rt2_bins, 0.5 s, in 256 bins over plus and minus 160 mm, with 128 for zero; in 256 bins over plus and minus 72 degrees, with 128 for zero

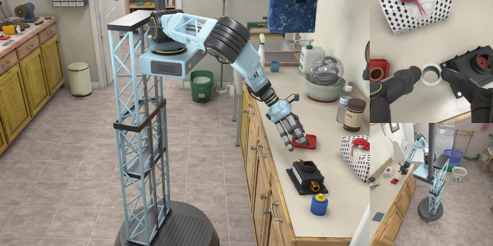R 654 -7 149, 70 -3 -72, -3 -100 2, 30, tips 0 -28 175, 30 97 176, 0 25 178, -30 108 171. Base. Camera 677 -1508 962, -30 83 -47, 94 33 -2

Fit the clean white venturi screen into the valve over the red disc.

0 154 51 127 128 128 113 230 128 128 128 128 128 128 128 128 128 128 128 128 128 128 128
